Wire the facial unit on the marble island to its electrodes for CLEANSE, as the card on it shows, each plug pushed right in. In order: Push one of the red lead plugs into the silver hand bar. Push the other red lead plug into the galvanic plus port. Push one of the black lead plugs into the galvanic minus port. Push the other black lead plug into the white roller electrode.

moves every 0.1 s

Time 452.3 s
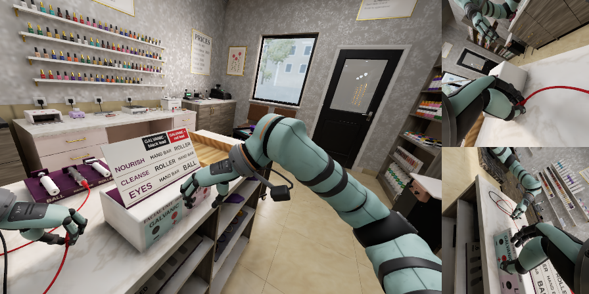C521 R497561321484597520402487488039t512513605i520565605m505565605e586560310 L430583311501596527412514455005t513470604i522454605m506451606e378560226

L495498489 B509486506
L495499490500501500500 B509486506
L495499491499501500500 B508485506
L495498490 B508485506
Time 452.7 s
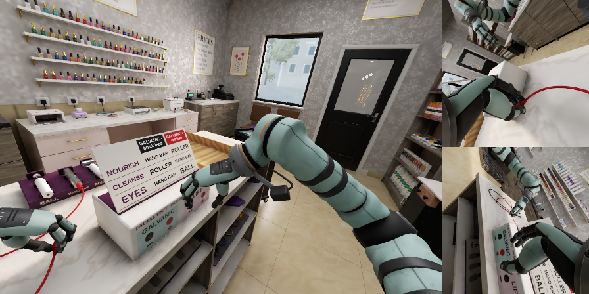C521 R497561321484597520402487488039t512513605i520565605m505565605e587560310 L428583307502596527411514457005t513470604i522454605m506451606e377560222

L496498489500502500500 B508486506
L495499490 B508487506
L495499491500501500500 B508487505
L495499491500501500500 B508487505
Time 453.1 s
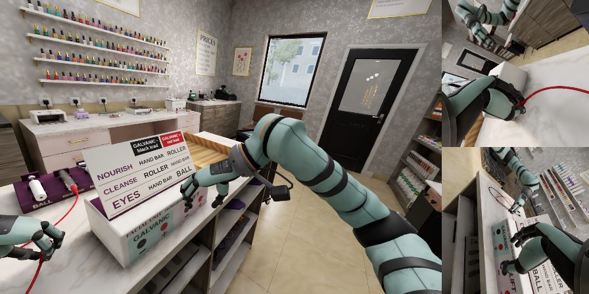C521 R497561321484597521402487488039t512513605i520565605m505565605e587560310 L425583303502596527410514459005t513470604i522454605m506451606e375560218

L496498491500501500500 B507487506
L496498491500501500500 B507488505
L496498491500501500500 B507488505
L496499492500501500500 B507488505
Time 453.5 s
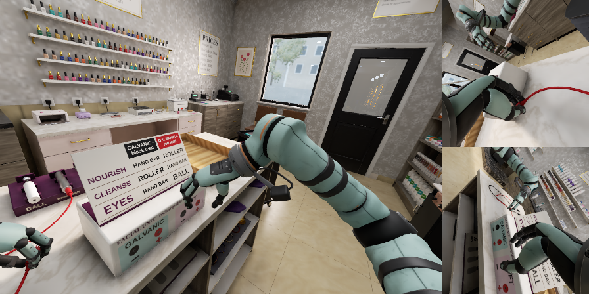C521 R496561321484597521402487488039t512513605i520565605m505565605e586560310 L423583299503596527409514460005t513470604i522454605m506451606e374559214

L496499493500501500500 B506489505
L496498493500501500500 B506490504
L497498492500501500500 B506490504
L497499493 B505491504
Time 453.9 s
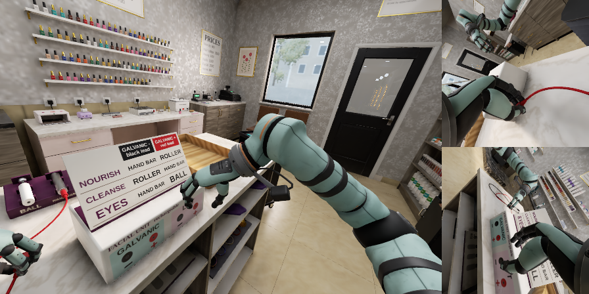C521 R496561321484597521402487488039t512513605i520565605m505565605e587560310 L422583297503596527409514461005t513470604i522454605m506451606e374559211

L497499494500501500500 B505492503
L497498494 B505492503
L497498495 B504492503
L498499495 B504493503
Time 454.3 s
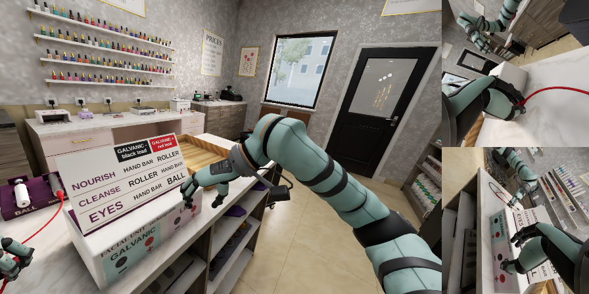C521 R496561321484597520402487488039t512513605i520565605m505565605e587560310 L420583294504596527409514462005t513470604i522454605m506451606e373558209

L499498495500501501500 B504494503
L498498496 B503495502
L498499496 B502496502
L499499496 B502496502
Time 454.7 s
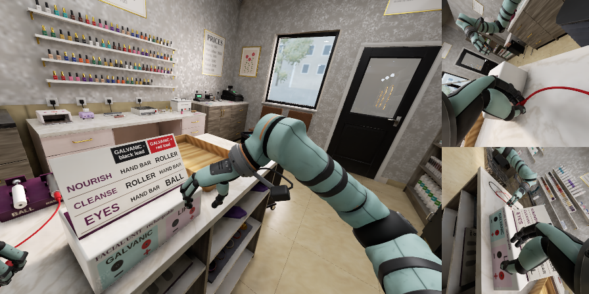C521 R496561321484597520402487488039t512513605i520565605m505565605e587560310 L419583293503596527408513463005t513470604i522454605m506451606e373557207

L499498497 B502497501
L500498498 B501498501
B501498501
L500498498
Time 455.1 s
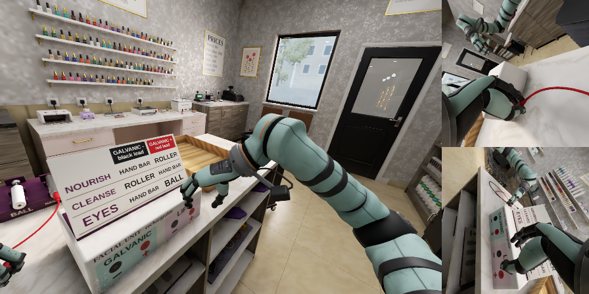C521 R496561321484597521402487488039t512513605i520565605m505565605e587560311 L419583293503596527408513463005t513470604i522454605m506451606e373557207

hold
L500499499
hold
hold
hold
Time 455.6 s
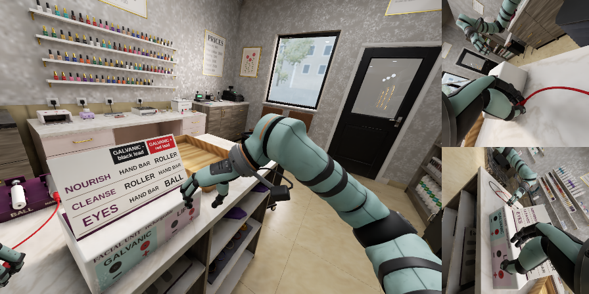C521 R496561321484597521402487488039t512513605i520565605m505565605e587560311 L419583293503596527408513463005t513470604i522454605m506451606e373557207

R500499500500499500500 L507498496500499500500
R498499501499497499500 L514498493500497500500
R497498502499494498500 L523498488499494499500
R495498504499492497500 L533498483499492498500
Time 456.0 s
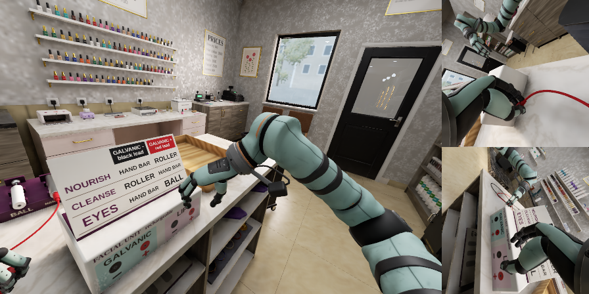C521 R495561322485597519402488483039t512513605i520565605m505565605e585560312 L425583290502596526410513458005t513470604i522454605m506451606e373556205

R493498505498491496500 L541498479499491498500
R492499505498490495500 L547498478499489498500
R492498506498489495500 L549498482499489497500
R492498507498489496500 L549498489499489496500
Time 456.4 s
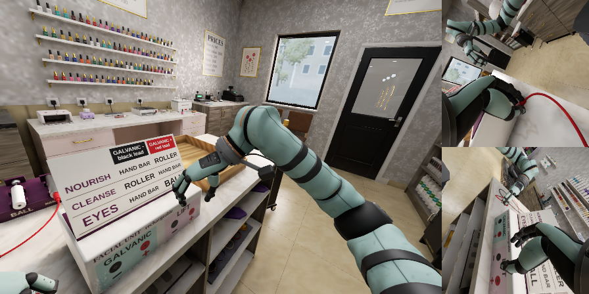C521 R492561324490599513405494468039t512513605i520565605m505565605e576558314 L444582282501597525418515444005t512470604i522454605m506451606e374552207

R492499507498489496500 L549499499499490495500
R492499506498489495500 L549499507500491495500
R492499506498489495500 L547499516498491495500
R492498506498489496500 L544499523496491496500
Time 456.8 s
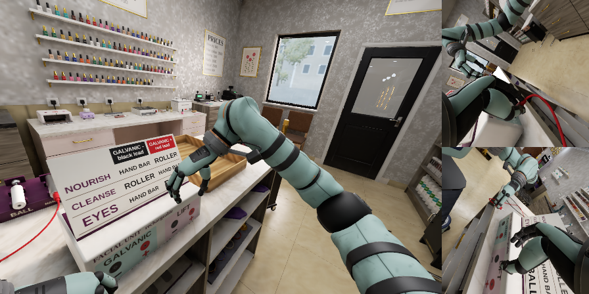C521 R488561327495600508412500452039t512513605i520565605m505565605e567555316 L465583285503597524429519433005t512470604i522454605m506451606e380555230

R492498506498489496500 L539499527493492498500
R492499505498489495500 L534499529489492500500
R493499504498490496500 L528499527488493501500
R494498504499492497500 L522499524489494502500
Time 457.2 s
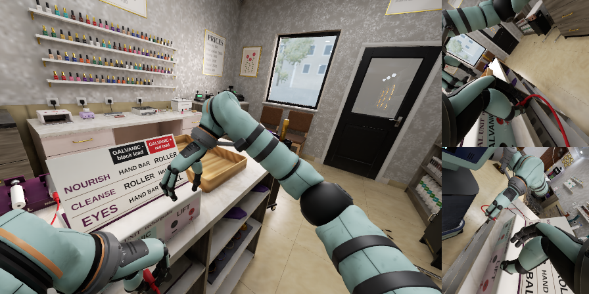C521 R485561330501600504422503438039t512513605i520565605m505565605e557551316 L480583296502600510437508423005t512470604i522454605m506451606e395551251

R495498502499494498500 L514499518491496501500
R497498500500496498500 L508498511494498500500
L504498504498499500500
hold
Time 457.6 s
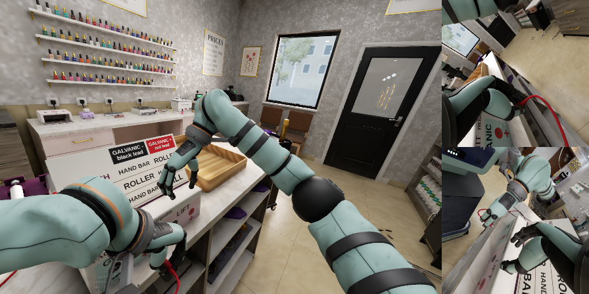C521 R483561331503600503426504433039t512513605i520565605m505565605e553549315 L484583302500600500440500420005t512470604i522454605m506451606e402549257

hold
hold
R496502502 L496501502
R491505506 L492504505
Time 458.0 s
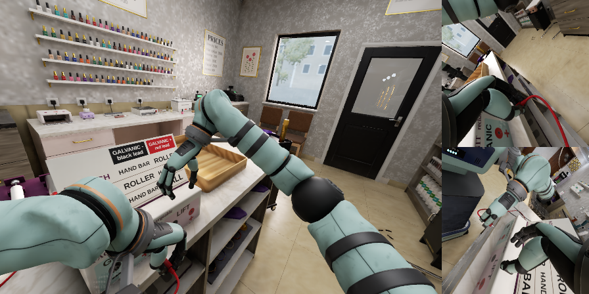C521 R482562332503600503426504433039t512513605i520565605m505565605e552550316 L484583303500600500440500420005t512470604i522454605m506451606e401550257

R486508508 L488506507
R484511509500501500500 L485507509500499501500
R489514506 L486505509
R495515502 L489503507
